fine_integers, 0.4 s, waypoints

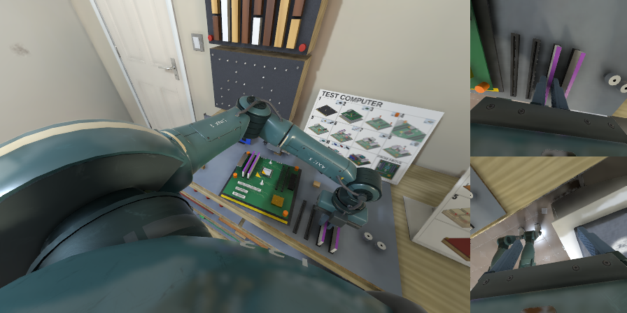R 362 -380 216, 0 0 -100, 0 -100 0, 110. L 438 9 45, 0 0 -100, 25 -97 0, 12. Base. Head 46 44. Camera 86 59 545, 50 51 -70, 72 -69 0
36182,-38048,21598,-31409,0,-3,11000,43796,903,4456,31170,3913,-13,1163,0,0,0,8048,7753

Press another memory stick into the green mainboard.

36217,-38054,21644,-31409,-1,-3,11000,43797,900,4956,31152,4052,-2,0,19,-22,-10,8023,7749
